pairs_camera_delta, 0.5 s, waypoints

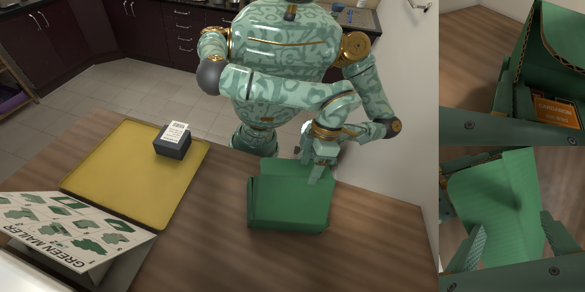R 251 68 580, -5 80 59, -9 59 -80, 70. L 324 133 658, -4 92 -39, -100 -5 -3, 2. Base. Camera 702, 2 -64 -77

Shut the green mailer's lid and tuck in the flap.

R: position x=+0 y=+0 z=-1 rotation rx=+0.0 ry=+0.3 rz=+0.3 grip=+1 | L: position x=+0 y=-1 z=+1 rotation rx=+0.2 ry=+0.3 rz=+0.1 grip=+18 | base forward=+0 left=+0 turn_left=+0.0
